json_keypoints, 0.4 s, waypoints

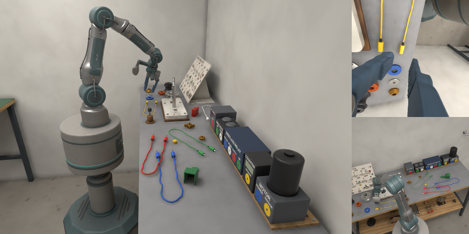R 300 280 114, -30 24 -92, -95 0 31, 34. Base. Camera 512 -1291 586, -1 92 -40, 100 1 0
{"arm": {"points": [336.4, 251.1, 224.3, 325.6, 279.7, 105.1, 273.9, 279.5, 122.2]}, "base": [0.0, 0.0, 0.000]}

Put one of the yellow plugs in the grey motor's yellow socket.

{"arm": {"points": [336.5, 251.6, 177.1, 325.8, 280.2, 57.9, 274.1, 280.1, 74.9]}}
